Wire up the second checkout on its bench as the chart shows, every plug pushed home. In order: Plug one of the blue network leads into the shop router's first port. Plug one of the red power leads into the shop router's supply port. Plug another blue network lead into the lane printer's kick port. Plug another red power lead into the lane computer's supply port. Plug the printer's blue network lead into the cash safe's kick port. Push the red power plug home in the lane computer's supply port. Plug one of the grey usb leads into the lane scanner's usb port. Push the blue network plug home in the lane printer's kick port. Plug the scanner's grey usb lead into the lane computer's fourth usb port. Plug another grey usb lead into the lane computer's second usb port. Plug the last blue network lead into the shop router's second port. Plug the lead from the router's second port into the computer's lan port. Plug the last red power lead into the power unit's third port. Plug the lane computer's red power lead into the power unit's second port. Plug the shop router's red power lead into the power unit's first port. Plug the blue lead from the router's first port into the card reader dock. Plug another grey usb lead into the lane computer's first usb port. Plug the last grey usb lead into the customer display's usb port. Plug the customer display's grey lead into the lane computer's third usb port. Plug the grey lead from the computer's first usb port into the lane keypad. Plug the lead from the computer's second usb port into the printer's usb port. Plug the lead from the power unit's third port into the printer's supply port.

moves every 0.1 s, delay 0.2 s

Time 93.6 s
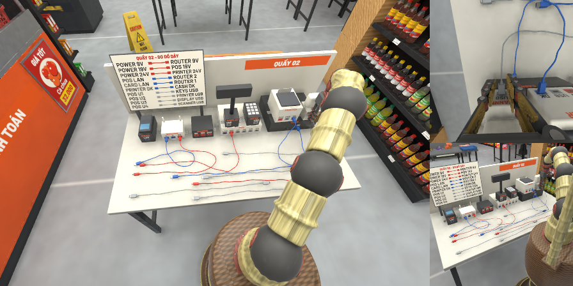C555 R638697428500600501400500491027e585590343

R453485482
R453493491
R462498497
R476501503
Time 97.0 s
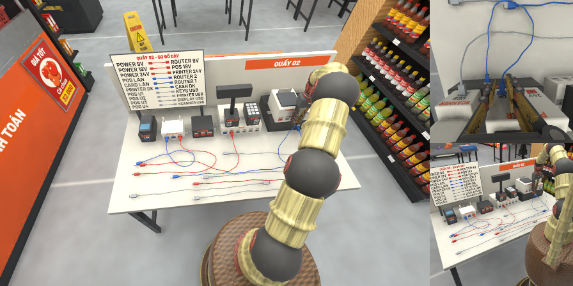C555 R612698427500600500400500491025e572579342

hold
R500498498500500500475
hold
hold
R499498499
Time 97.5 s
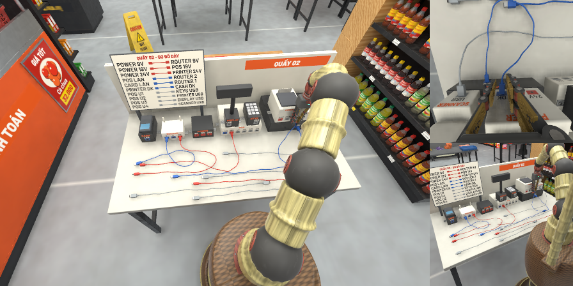C555 R612699427500600500400500491025e572580343

hold
hold
hold
hold
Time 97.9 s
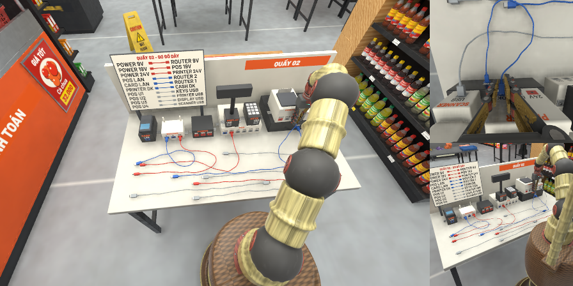C555 R612699427500600500400500491014e572580343

hold
hold
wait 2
R500497501
R500497503
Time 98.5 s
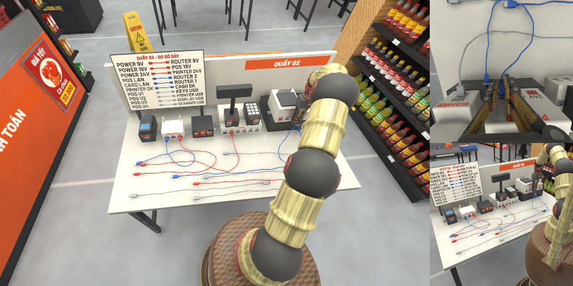C555 R612699428500600500400500491014e572580343

R500497506
R499497509
R499497509
hold
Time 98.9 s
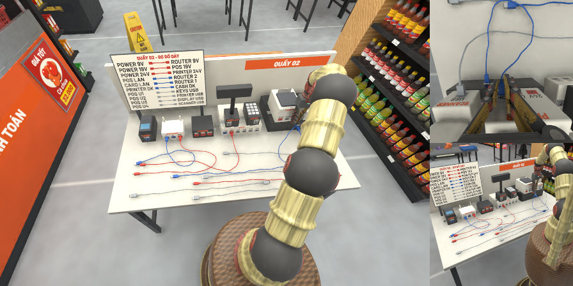C555 R612699429499600499400499490014e573581345

R500497505
R500497501
R500497499
R500497498
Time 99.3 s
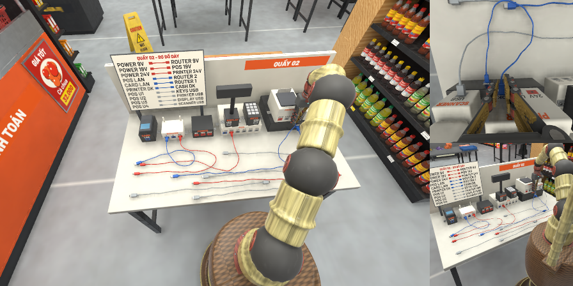C555 R612699429499600498400499490014e573583346

hold
hold
R500497499501500500510
R500497500
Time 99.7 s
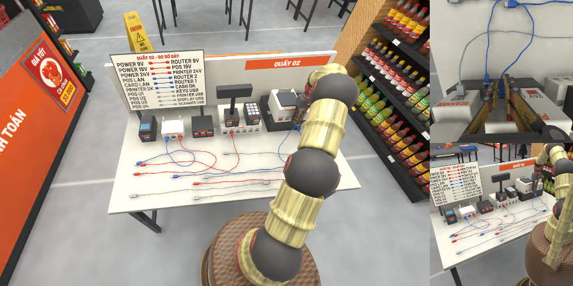C555 R612699428500600500400500490014e573581343

hold
hold
hold
R499498498
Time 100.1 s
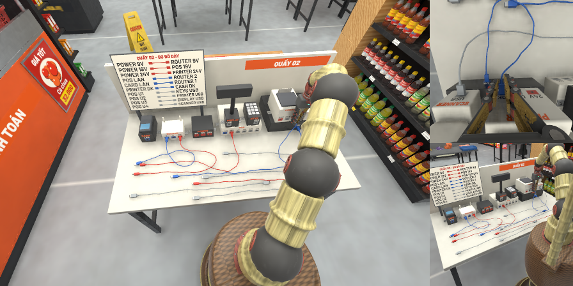C555 R612699428500600500401500490016e573581343

hold
hold
hold
R500493493
R499486487500500500526
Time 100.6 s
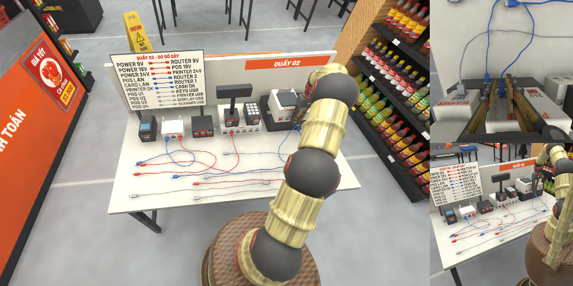C555 R612698428500600500400500490024e572580343

R494478477500497500500
R485475470500492500500
R467483471500485500500
R450495476500478500500
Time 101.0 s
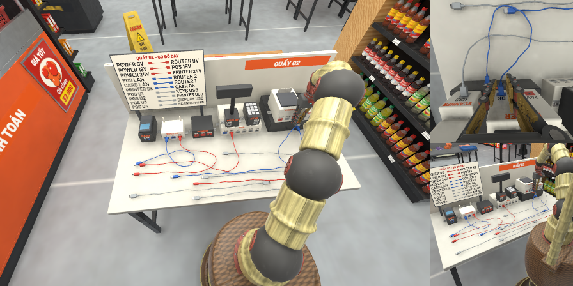C555 R611694423500600500401500489024e571574338

R441506481500475500500
R440510483500475500500
R441513482500475501500
R442513482501475501500
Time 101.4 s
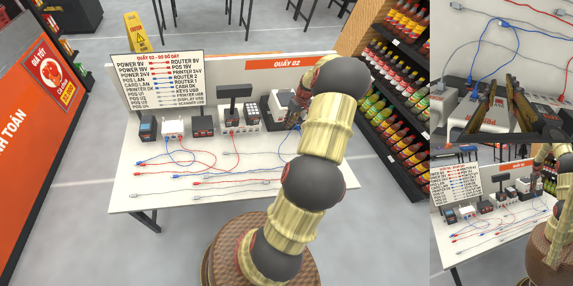C555 R593691414500600502408501461024e561562332

R442513482501474501500
R441513482500474501500
R441514482500475502500
R441514483500475502500
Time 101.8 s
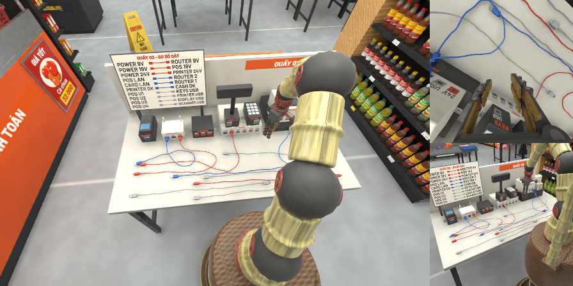C555 R568698406499600503429501429050e550558328

R441515483500475502500
R442514483500475501500
R444514483500476501500
R447513484500477502500
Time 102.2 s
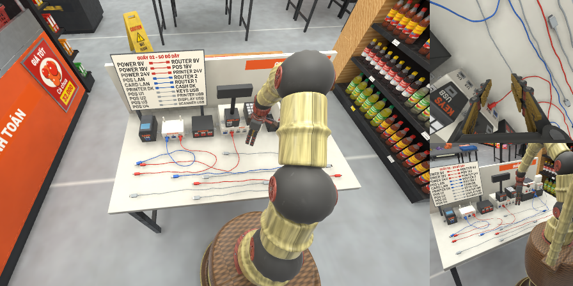C555 R543705400497600502461501408050e539557328

R456514487500481502500
R467515490500485502500
R481514494500491502500
R491511496500497501500
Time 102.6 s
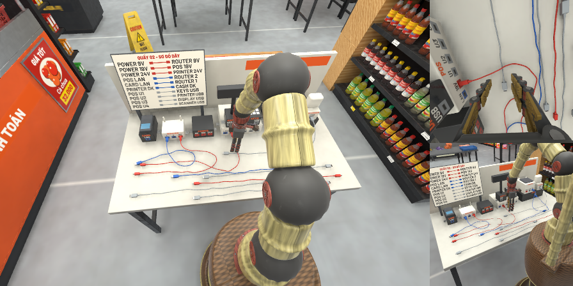C555 R521711394496600500493500400050e529559329

R498506498
hold
hold
hold
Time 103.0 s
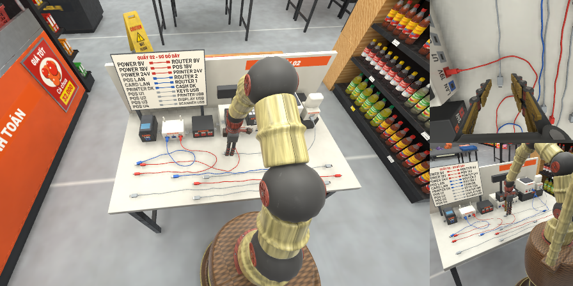C555 R516717392495600500501500400050e526562330

hold
hold
R500499500
hold
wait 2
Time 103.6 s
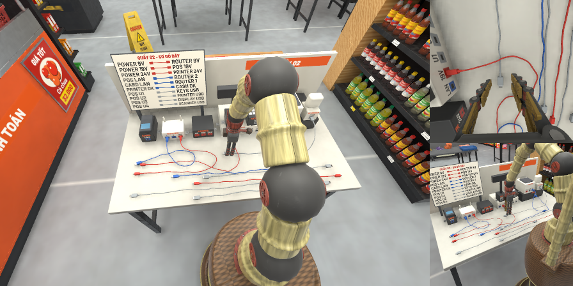C555 R516717392495600500501500400050e526562331

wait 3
R501504500500502500481
R502510500500503500500
R502515499500504500500
R501516499500504500500
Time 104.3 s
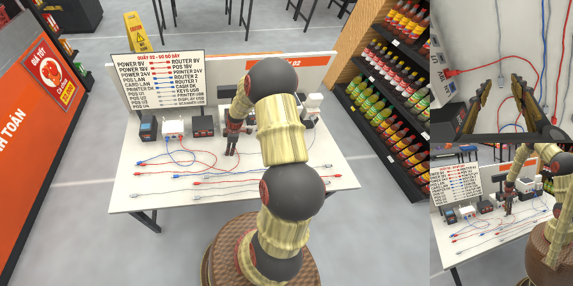C555 R516718392495600500499500400050e526563332

R500514499
R500509498
R500504498
hold
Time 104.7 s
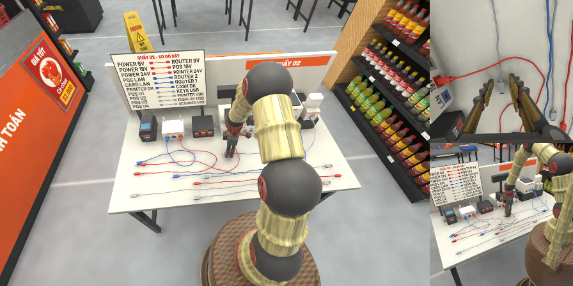C555 R516725392495600500495500400035e526567335

hold
R500498500501500500469
hold
hold
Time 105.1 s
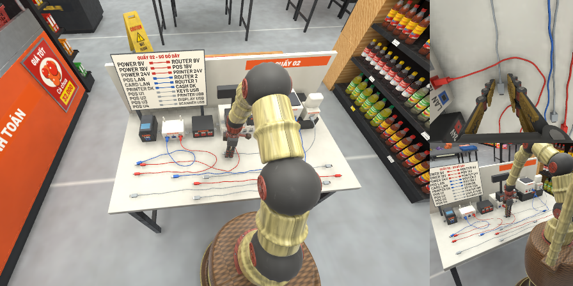C555 R516726392495600500495500400031e525568336

hold
hold
hold
hold
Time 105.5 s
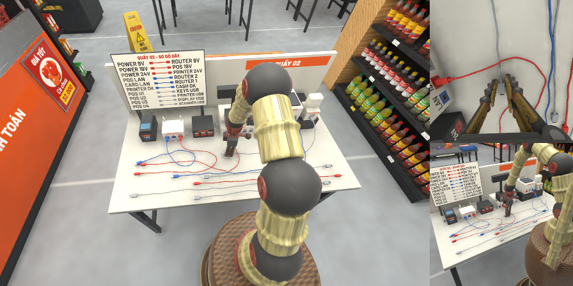C555 R516726392495600501495501400018e525568335

hold
hold
hold
R501490498
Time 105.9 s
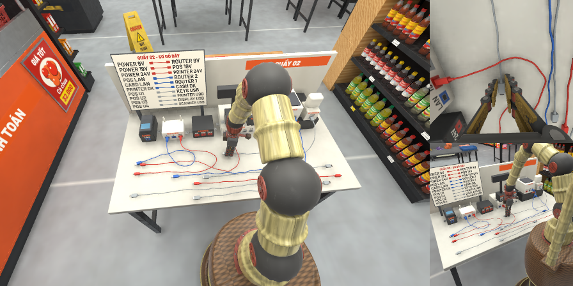C555 R516726392495600501495501400017e525568335

R501480497500501500500
R503469494500507500500
R506463489499514500500
R512459485499521500500
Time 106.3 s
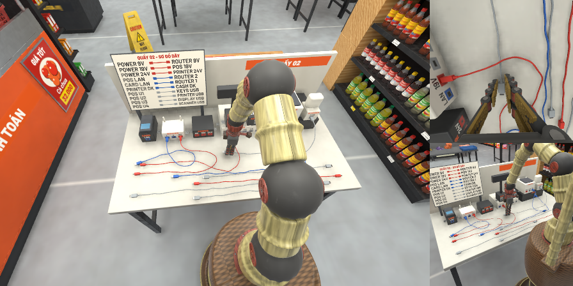C555 R516721391495600501493501400017e526565333

R521461483500526500500
R534472488500528500500
R545485496499529501500
R551496504499530501500
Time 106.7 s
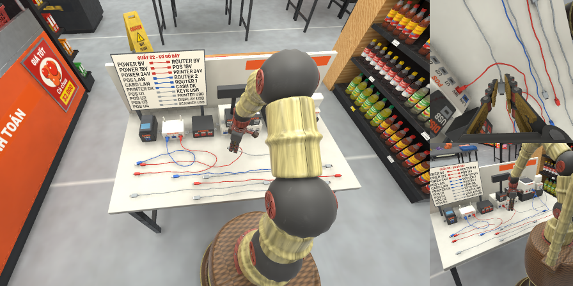C555 R523705386495600504462502408017e529553321

R552502510499529499500
R549505516499529499500
R544507522500529499500
R537510531501529499500
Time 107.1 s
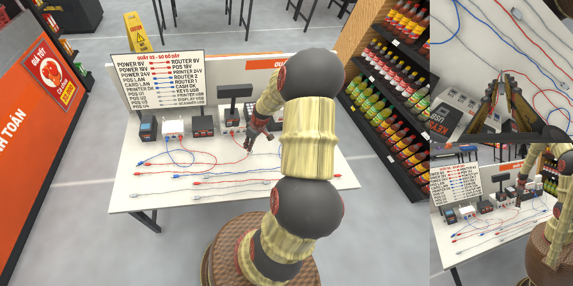C555 R544704389496600504426499433017e539552320

R530512537501528499500
R522515538500527499500
R516516536501524499500
R509517530501516499500
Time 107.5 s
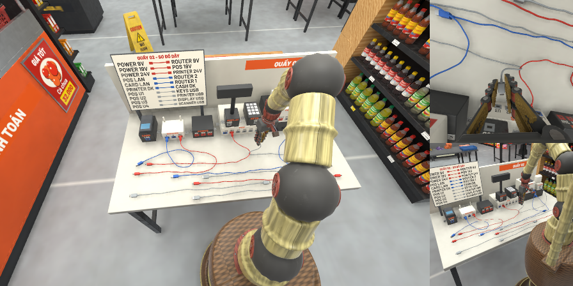C555 R559709402497600504405499470017e547560329

R503516523501508499500
R500513516
R499508510
R499504504
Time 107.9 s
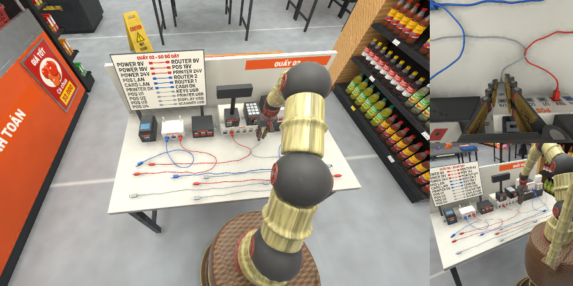C555 R563717414499600504400500490017e549570339

hold
hold
hold
R499498499
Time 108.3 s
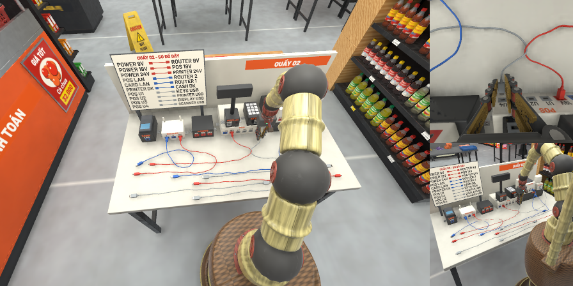C555 R563719416499600505400500490017e549573341

hold
hold
R499498498
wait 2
R499498499
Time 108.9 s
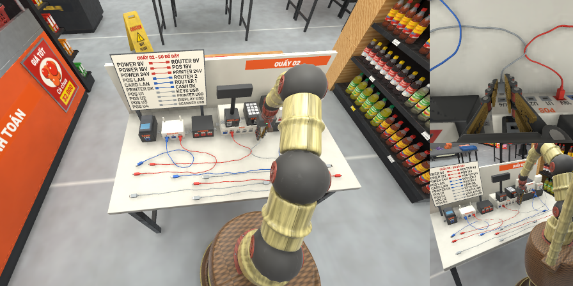C555 R563719416499600505400500490017e549573341

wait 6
R499500504
R499502510
R499501510
R499499508
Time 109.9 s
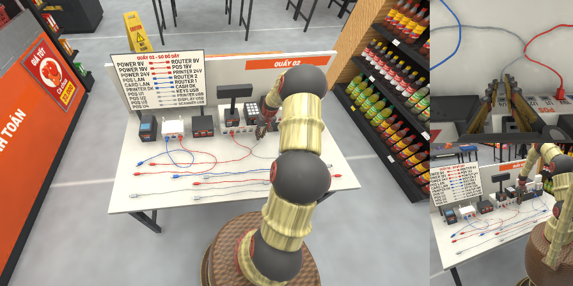C555 R563719417499600505400500490017e549574342

R499497505
R499496505
R499497505
R499497507
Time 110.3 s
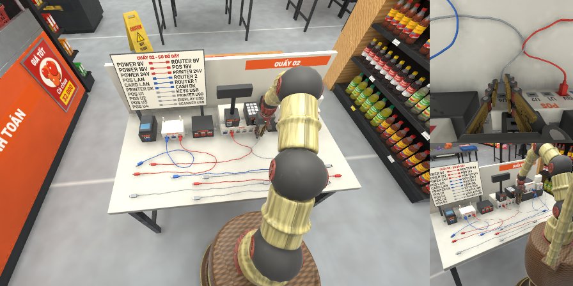C555 R562720421499600505400500490017e549576344

R499497509
R499497511
R499497511
hold
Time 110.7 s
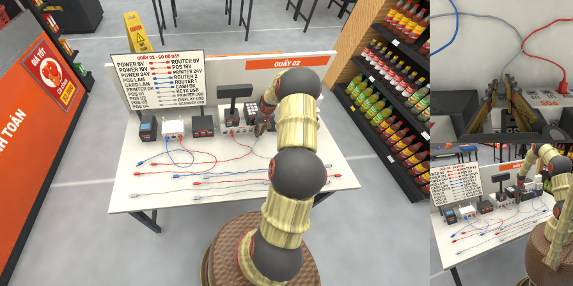C555 R562720423499600504401500490017e549578346

R500497503
R500497499
R500497497
R500497497
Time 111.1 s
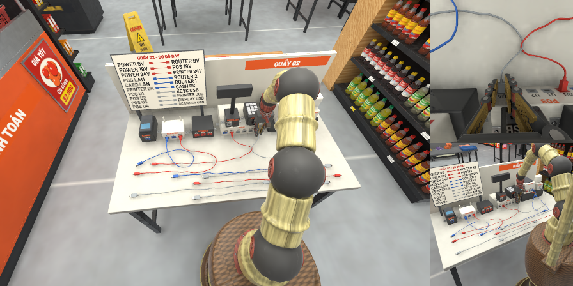C555 R562720424499600504401500490017e549578347

R500497497
hold
hold
R500497497500501500510
